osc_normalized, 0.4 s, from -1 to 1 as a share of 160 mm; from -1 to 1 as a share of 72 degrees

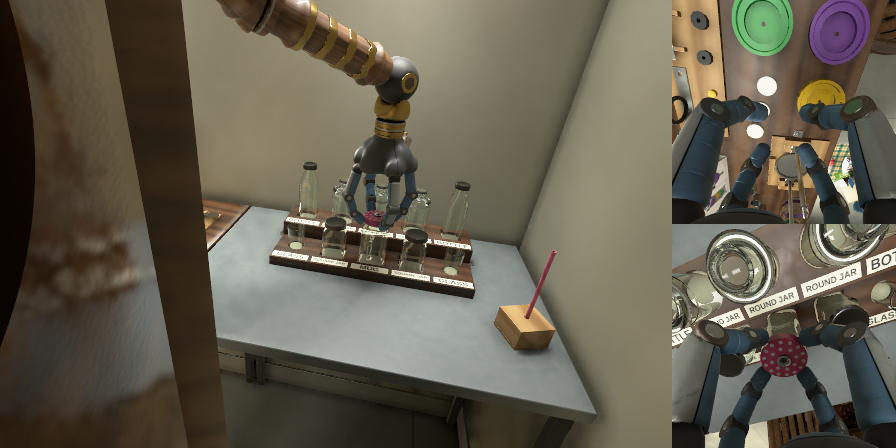R 640 -258 134, 0 0 -100, -95 -31 0, 56, tips 0 -39 178, 38 0 178, 0 37 179, -38 0 179. L 574 355 167, 0 0 -100, -71 -71 0, 59, tips 0 39 179, 40 0 179, 0 -39 179, -39 0 179. Base. Camera -99 -190 493, 88 3 -47, 7 -99 7

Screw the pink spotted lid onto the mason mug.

[-0.001, -0.001, 0.001, 0.000, -0.003, 0.546, 0.38, 0.000, -0.007, 0.001, 0.013, -0.001, 0.001, 0.000, 0.014, -0.001, -0.020, 0.000, 0.000, 0.002, -0.001, -0.001, 0.000, 0.000, 0.000, 0.40, 0.000, 0.000, 0.000, 0.000, 0.000, 0.000, 0.000, 0.000, 0.000, 0.000, 0.000, 0.000, 0.000, 0.000, 0.000]
